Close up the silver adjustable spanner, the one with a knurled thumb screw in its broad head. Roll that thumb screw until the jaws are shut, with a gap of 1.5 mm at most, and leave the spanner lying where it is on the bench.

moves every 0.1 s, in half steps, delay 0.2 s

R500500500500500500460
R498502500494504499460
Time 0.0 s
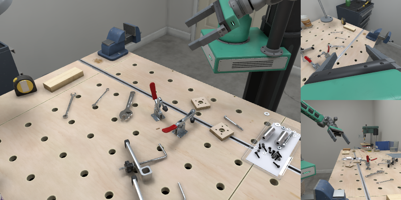C538 R529590450420558515501477597110e596513509

R494506497486508499460
R487512493470520499500
R481518488454532499460
R473526485436546497460
R467530485422558496460
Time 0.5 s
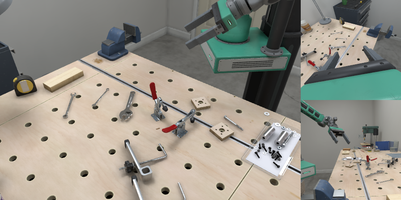C538 R528592449421560514511491599088e595513509

R463532484414566493460
R463532484412570491466
R463530486412574491500
R463528490417576489500
R463530490419580488500
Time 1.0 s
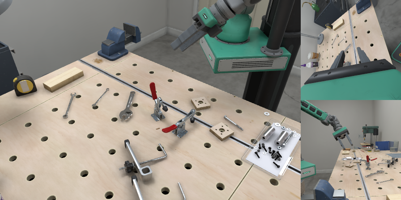C538 R519599445431572509559550563043e592512510

R463528490421582486500
R465526490423582484500
R465526492425584482500
R465524492430586481500
R465522492432588479500
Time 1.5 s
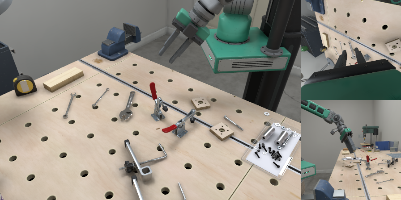C538 R510607442443582501579555471031e587512512

R467522492434588477500
R465522492436592475500
R465522492439592471500
R467522492441592470500
R467522492443594468500
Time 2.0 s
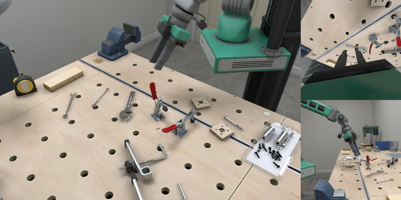C538 R501613440456589490532505405031e582513513

R467520491447594466500
R467520489449594465500
R469520489452594463500
R471520487454596459500
R471520485454596455500
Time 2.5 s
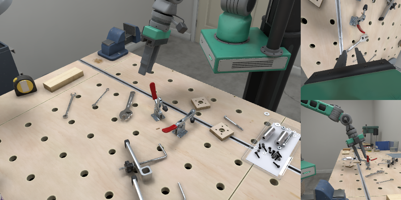C538 R492618438470593478449464422031e574515512

R470520483457594453500
R472520483461594452500
R472520479465586452500
R470522475467572454500
R469524471468544462500
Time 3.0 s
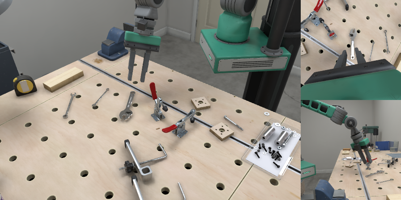C538 R485623434483591463402481500031e563520511

R468530462470516475500
R474526463475498485500
R483520472483494492500
R492508485488496497500
hold
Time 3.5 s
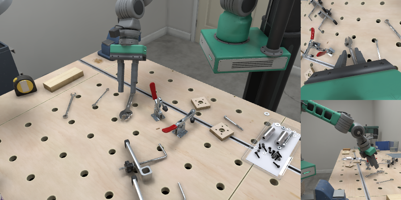C538 R478630425494584446404510526031e548529509

hold
R500502496
R496506481
R492512465
R489516455
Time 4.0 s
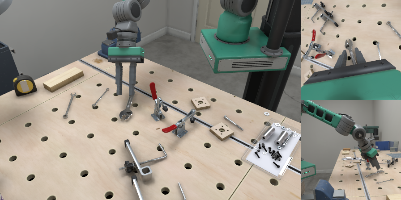C538 R477630424496582443404512524031e545532508

R489518455
R488518461
R491518471
R496518481
R497516492
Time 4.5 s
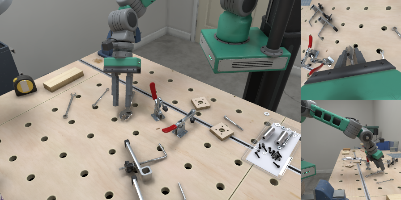C538 R474635413496582443404512524031e541538503

R498518498
R500518500
R502516504
R501510508
R501506508
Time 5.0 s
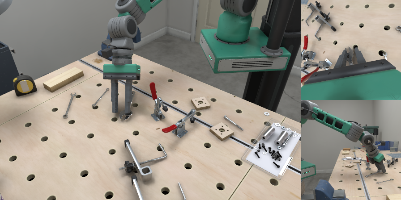C538 R474639412496582443404512524031e540542501

R501506506
hold
R500506504502500500500
hold
R502506502
hold
R500502500
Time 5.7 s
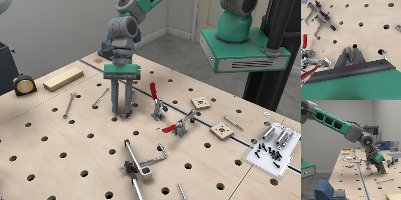C538 R474640413495582443404511524032e540541501

R501492494
R499492492
R499498494
R500510502
R501512508
R501506508
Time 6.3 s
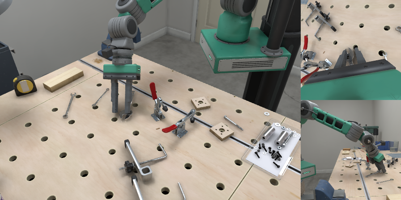C538 R474639411495582443404511524031e540541500

R500496502
R500494496
R499500494
R500508500
R501512508
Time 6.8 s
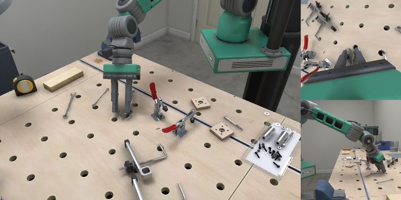C538 R474639412496582443404512524031e540541501

R501506508
R500496502
R499494494
R499500494
R502508502
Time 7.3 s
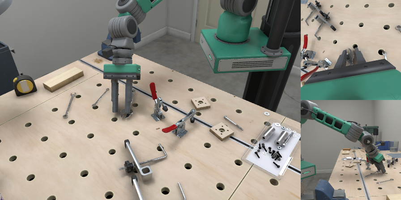C538 R474639412496582443404512524031e540541501

R501512508
R501506508
R500496500
R499494494
R499500494
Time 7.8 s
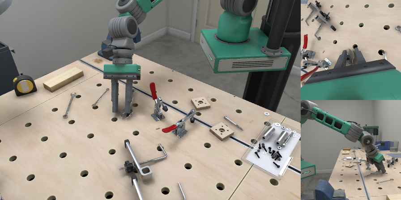C538 R474639412495582443404511524031e540541501

R502508502
R501512508
R501504508
R500494500
R499492494
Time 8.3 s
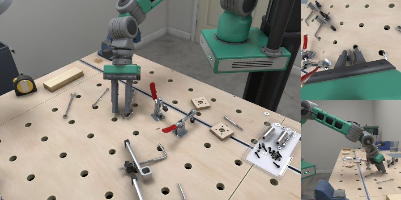C538 R474639412495582443404511524031e540541501

R499498494
R500510502
R501512508
R501504508
R500494500
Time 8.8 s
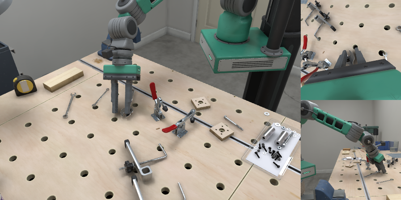C538 R474639412495582443404511524032e540542500

R499492494
R499498494
R502508502
R501512508
R501504506
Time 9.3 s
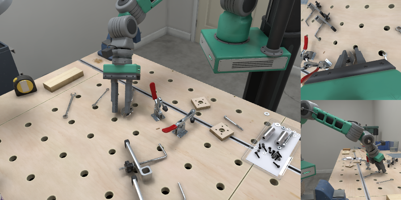C538 R474639411495582443404511524031e540541500

R500494500
R499492494
R499498494
R500510502
R501512508
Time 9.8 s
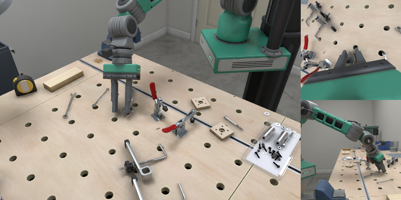C538 R474638411495582443404511524031e540541501

R501504508
R500494500
R499492494
R499498494
R502508502
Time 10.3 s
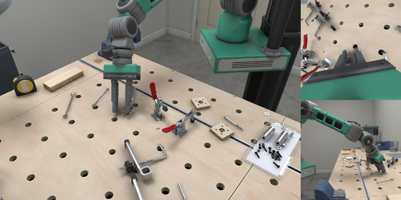C538 R474639412496582443404512524031e540541501

R501512508
R501510510
hold
hold
hold
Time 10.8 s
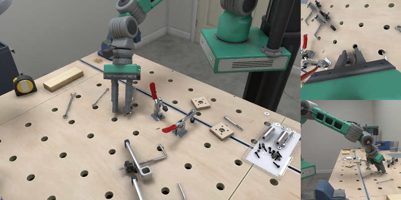C538 R474639412495582442404511524032e540541501

R501508494
R500508484
R497508476
R497508474
R499508474
R499506476
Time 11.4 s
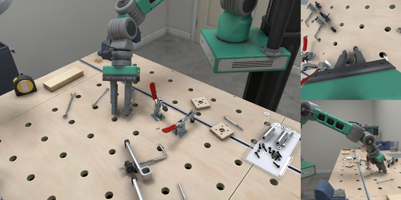C538 R473639409496582443404512524032e539543500

R500498484
R499490494
R501482506
R502478520
R506484539
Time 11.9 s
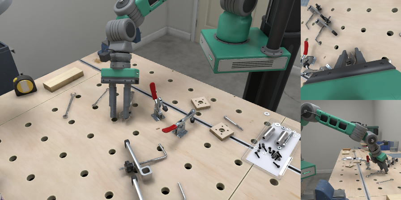C538 R473638406496582443404512524031e539545497

R507492549
R509498553
R507500549
R506502537
R503504524
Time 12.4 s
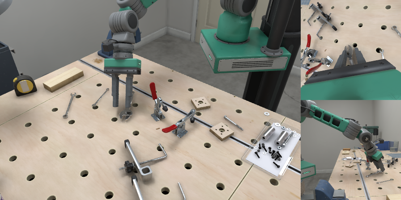C538 R474636416495582443404511524031e541538503

R501504512
hold
hold
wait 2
R500500484
R499502470
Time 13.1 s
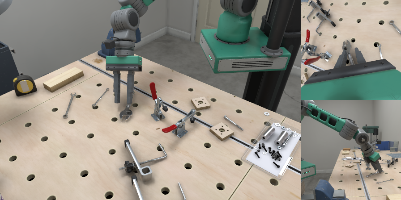C538 R475636421495582443404511524031e542536506

R498504464
R497506470
R498506480
R499510488
R498512496
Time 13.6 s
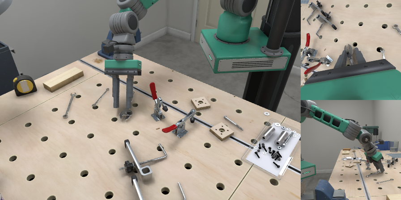C538 R474637414496582443404511524031e541539502

R500518500
R501518506
R501512508
hold
R501512506
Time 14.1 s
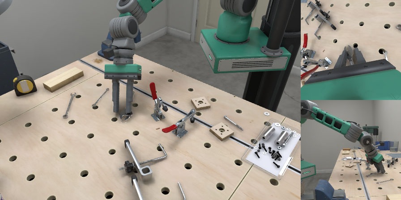C538 R474640413495582443404511524032e540541501

hold
hold
R500500500
R500490496
R499494494
R500502496
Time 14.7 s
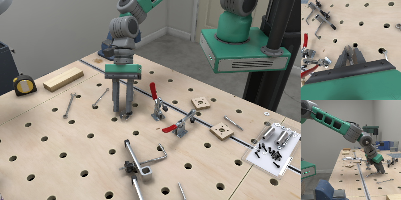C538 R475640413496582442404512524031e540541502

R502512504
R501510508
R499500506
R498490496
R499494494
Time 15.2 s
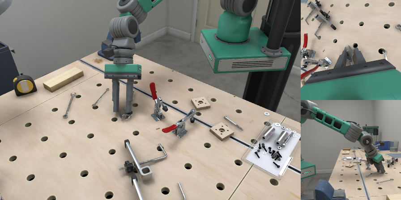C538 R475640413495582443404511524031e540541501

R500504498
R501512506
R501510508
R502500504
R499490494
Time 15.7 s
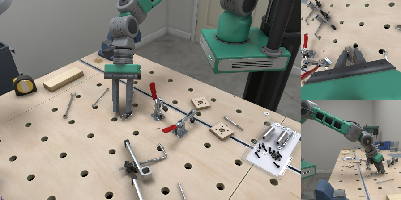C538 R474639413495582443404511524032e540541501

R499494494
R500502498
R501512506
R501510508
R500500504
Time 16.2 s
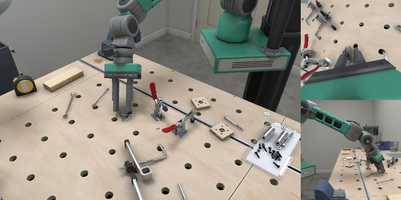C538 R474639413496582443404511524031e541541501

R499490494
R499494492
R500504498
R501512506
R501510510
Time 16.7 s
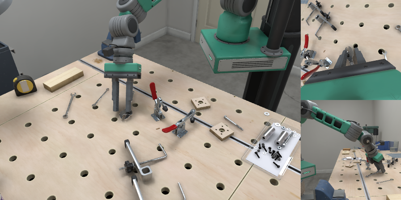C538 R474638413495582443404511524031e541540501

R501510508
hold
hold
R500498496
R499490492
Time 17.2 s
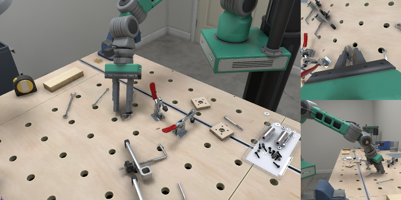C538 R475640414495582443404512524032e540541502

R499494492
R500502498
R501512506
R501510508
R500500504
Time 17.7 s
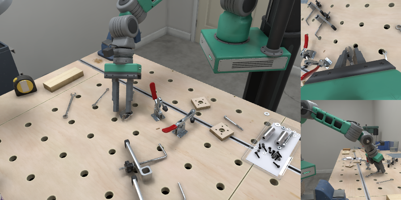C538 R474639413496582443404511524031e540541501

R498492496
R499494492
R500502498
R501512506
R501510508
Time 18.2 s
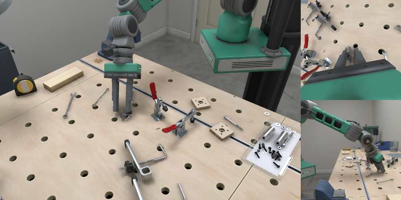C538 R474639413495582443404511524031e541541501

R502500504
R499490494
R499494494
R500502498
R501512506
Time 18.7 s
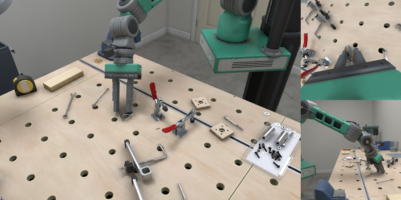C538 R474639413496582443404512524031e541540501

R501510508
R500500504
R499490494
R499494492
R500504498
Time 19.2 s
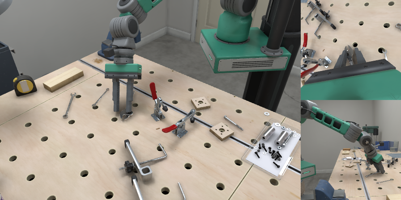C538 R475640414496582443404512524031e540541502

R501512506
R501508508
R502500504
R499490494
R499494492
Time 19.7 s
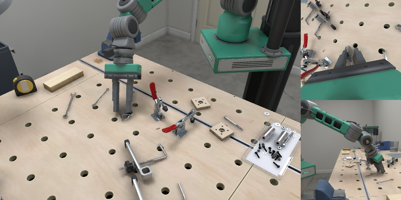C538 R475639414495582443404511524031e540541501

R500504498
R501512506
R499508508
R500500504
R498492496
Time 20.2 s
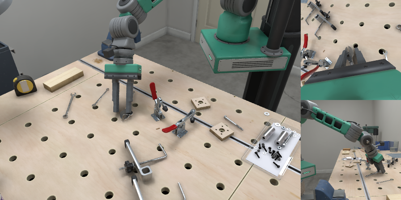C538 R475639413495582443404511524032e541541501

R499494492
R500502498
R501512506
R501510508
R500500504
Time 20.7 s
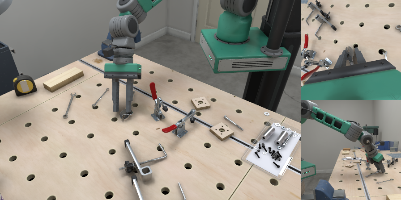C538 R474639413495582443404511524031e540541501

R499490494
R499494494
R500504498
R501512506
R501508508
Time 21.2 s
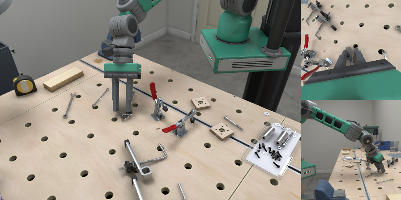C538 R474638413495582443404511524031e541540501

R502500504
R499490494
R499494492
R500502498
R501512506
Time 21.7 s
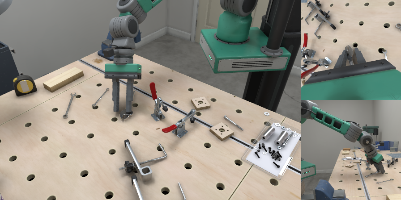C538 R474639413496582443404512524031e541541501

R501510510
R501510510
hold
hold
R498498496
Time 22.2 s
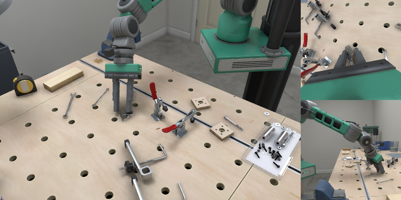C538 R475640414495582443404511524032e540540502

R499490492
R499492492
R500502498
R501512506
R501512508
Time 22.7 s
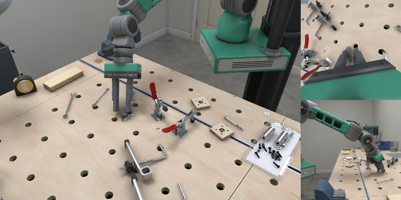C538 R474639413496582443404511524031e541541501

R500500504
R499490494
R499494492
R500504498
R501512506
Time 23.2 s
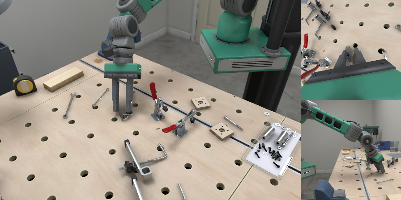C538 R474638413496582443404511524031e541541501

R499508508
R502500504
R501492494
R499494492
R498502498
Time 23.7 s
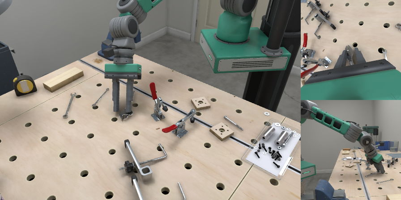C538 R475639413496582443404512524031e540541502

R499512506
R501510508
R502500504
R500492496
R499494492
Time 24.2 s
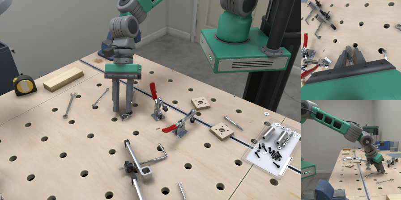C538 R475640414495582443404511524031e540541501

R500502498
R501512506
R501510508
R500500504
R498490496
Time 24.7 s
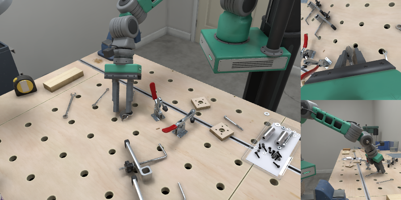C538 R475639413495582443404511524031e541541501

R499494494
R500502498
R502512504
R501510508
R502500504
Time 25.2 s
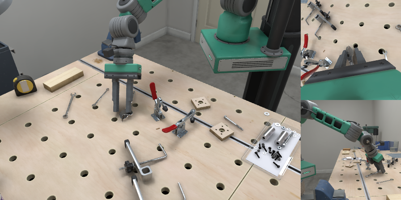C538 R474639413495582443404511524031e541541501

R499490494
R499494492
R500504498
R501512506
R499508508
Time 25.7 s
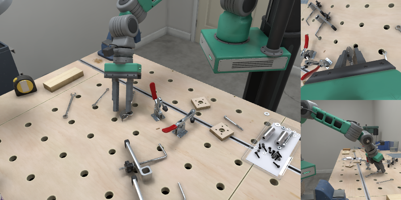C538 R475639413495582443404511524031e541541501

R500500504
R498492496
R499494494
R500502498
R502512504
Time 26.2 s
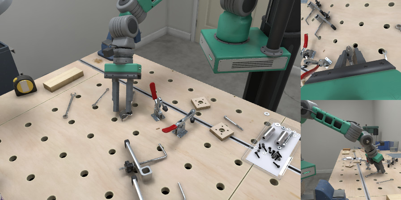C538 R474639413496582443404511524031e541541501

R501510508
R502500504
R498490496
R499494492
R500502498
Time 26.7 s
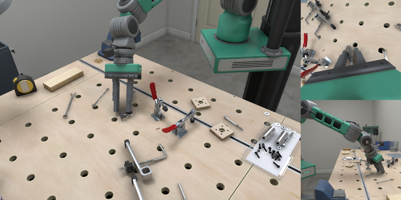C538 R475639413496582443404512524031e541541502

R501512506
R499510510
R501510510
hold
hold
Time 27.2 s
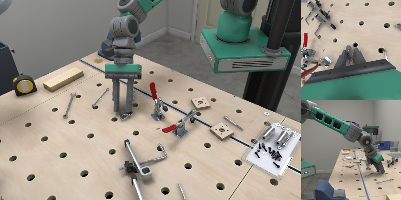C538 R475640414495582443404511524032e540541502

R500498496
R499490492
R499494492
R500504498
R501512506
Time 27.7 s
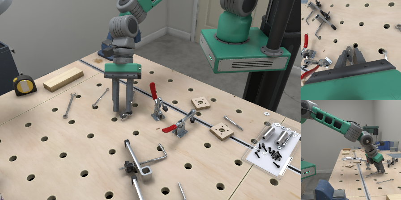C538 R474638413496582443404512524031e541541501

R499508508
R500500504
R498492496
R499494492
R500502498
